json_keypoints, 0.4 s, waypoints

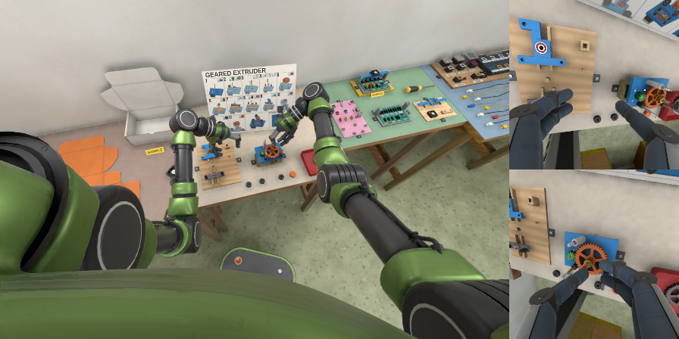R 602 30 124, -16 21 -96, 61 -75 -27, 15, tips 0 -16 146, 12 16 147, -12 16 147. L 524 222 128, 11 -22 -97, 44 -87 24, 60, tips 0 39 145, 12 -38 146, -12 -38 147. Base. Head 13 63. Camera 95 15 861, 44 10 -89, 22 -98 0
{"right": {"points": [621.6, 4.4, 239.8, 591.5, 43.0, 128.9, 612.7, 16.8, 119.5], "thumb": [0.0, -16.3, 146.4], "index": [11.5, 15.6, 146.8], "middle": [-11.5, 16.0, 146.9]}, "left": {"points": [511.0, 247.9, 244.6, 541.2, 187.1, 137.8, 506.2, 256.9, 118.5], "thumb": [0.0, 39.4, 145.1], "index": [11.5, -38.2, 146.5], "middle": [-11.5, -38.2, 146.6]}, "base": [0.0, 0.0, 0.000], "head": [0.223, 1.104]}

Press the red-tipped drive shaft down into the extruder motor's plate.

{"right": {"points": [617.2, 10.2, 252.0, 590.0, 44.7, 139.0, 611.0, 18.1, 131.2], "thumb": [0.0, -16.6, 145.3], "index": [11.5, 14.9, 146.8], "middle": [-11.5, 15.7, 146.9]}, "left": {"points": [510.9, 247.8, 244.6, 541.1, 186.9, 137.8, 506.0, 256.9, 118.4], "thumb": [0.0, 39.6, 145.1], "index": [11.5, -38.3, 146.4], "middle": [-11.5, -37.9, 146.6]}, "base": [-0.1, 0.0, 0.000]}
